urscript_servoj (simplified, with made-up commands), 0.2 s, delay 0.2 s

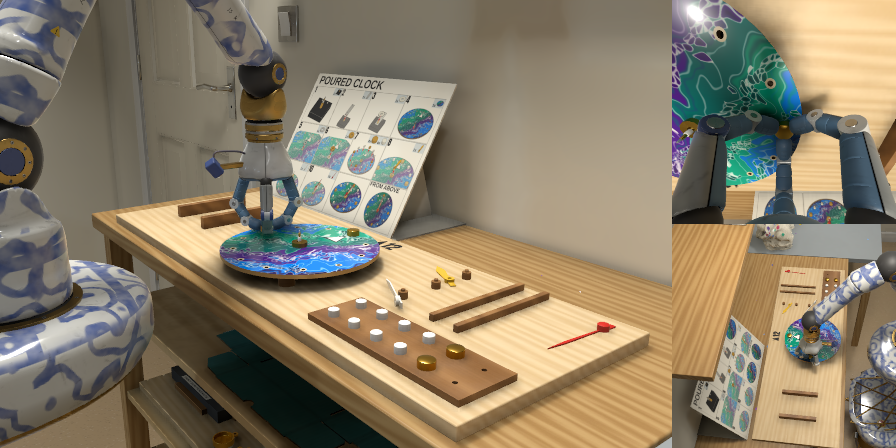R joints -17 27 -1 111 1 42 -44, 470 122 44, -1 0 -100, 50 87 -1, 14, tips 0 -15 132, 14 7 132, -13 7 131. Torso joints 490. Base. Camera -52 -783 355, 57 78 -28, 81 -59 -1
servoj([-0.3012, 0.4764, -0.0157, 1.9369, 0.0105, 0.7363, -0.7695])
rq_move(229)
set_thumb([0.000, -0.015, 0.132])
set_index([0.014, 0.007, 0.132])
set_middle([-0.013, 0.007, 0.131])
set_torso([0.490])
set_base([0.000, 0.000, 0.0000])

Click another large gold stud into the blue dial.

servoj([-0.3019, 0.4792, -0.0160, 1.9371, 0.0099, 0.7325, -0.7679])
rq_move(230)
set_thumb([0.000, -0.016, 0.132])
set_index([0.015, 0.007, 0.132])
set_middle([-0.014, 0.007, 0.132])
